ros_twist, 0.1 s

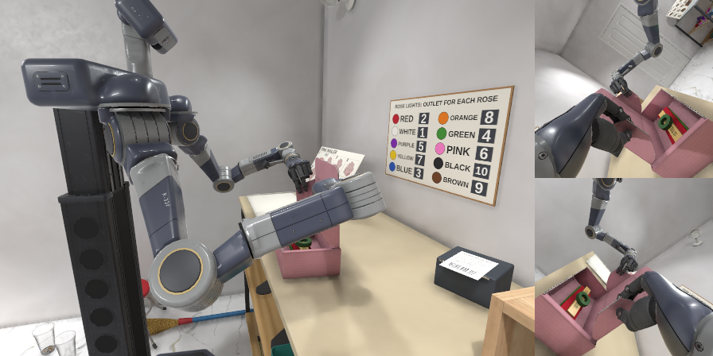R 490 -149 182, 22 58 -79, -17 82 55, 0, tips 14 37 123, 25 48 124, 7 54 124, -10 42 56, -22 42 51. L 490 93 182, 22 -57 -79, 17 82 -55, 0, tips 15 -37 123, 26 -49 124, 5 -53 124, -10 -43 56, -22 -42 51. Base. Camera 275 -780 414, 11 97 -21, 99 -11 -2

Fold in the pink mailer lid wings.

right_twist: {linear: {x: -0.006, y: 0.036, z: -0.005}, angular: {x: 0.30, y: 0.07, z: -0.43}}
right_gripper: {position: 0.000}
right_thumb: {thumb_x: 0.000, thumb_y: 0.000, thumb_z: 0.000}
right_index: {index_x: 0.000, index_y: 0.000, index_z: 0.000}
right_middle: {middle_x: 0.000, middle_y: 0.000, middle_z: 0.000}
right_ring: {ring_x: 0.000, ring_y: 0.000, ring_z: 0.000}
right_little: {little_x: 0.000, little_y: 0.000, little_z: 0.000}
left_twist: {linear: {x: -0.010, y: -0.034, z: -0.006}, angular: {x: -0.28, y: 0.07, z: 0.39}}
left_gripper: {position: 0.000}
left_thumb: {thumb_x: 0.000, thumb_y: 0.000, thumb_z: 0.000}
left_index: {index_x: 0.000, index_y: 0.000, index_z: 0.000}
left_middle: {middle_x: 0.000, middle_y: 0.000, middle_z: 0.000}
left_ring: {ring_x: 0.000, ring_y: 0.000, ring_z: 0.000}
left_little: {little_x: 0.000, little_y: 0.000, little_z: 0.000}
cmd_vel: {linear: {x: 0.000, y: 0.000}, angular: {z: 0.00}}
